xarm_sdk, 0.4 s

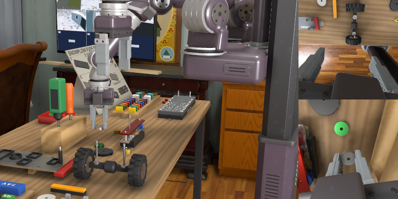R 422 167 61, 0 0 -100, 91 41 0, 29. L 198 460 310, 0 0 -100, 0 -100 0, 94. Base. Camera -306 1345 461, 41 -89 -22, -91 -42 2
right.set_servo_cartesian([421.7, 166.7, 61.5, 180.0, 0.0, 114.5])
right.set_gripper_position(260)
left.set_servo_cartesian([198.1, 459.5, 309.6, 179.9, 0.1, 0.0])
left.set_gripper_position(850)
base.move(0.0, 0.0, 0.0)

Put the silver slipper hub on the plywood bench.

right.set_servo_cartesian([421.1, 166.1, 19.6, 179.7, -0.1, 114.5])
right.set_gripper_position(0)
left.set_servo_cartesian([198.5, 459.7, 309.4, 179.9, 0.0, 0.0])
base.move(-0.1, 0.0, 0.0)
